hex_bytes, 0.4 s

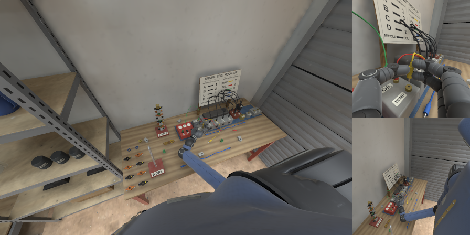R 263 884 696, 59 -1 81, 81 -4 -59, 3, tips 0 -15 159, 15 11 161, -15 12 160. Base. Camera 1011, 0 75 66, 100 0 0

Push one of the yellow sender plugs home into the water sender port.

7DA7FF83D80C8027E1FFF800800800800800800800800800800800800
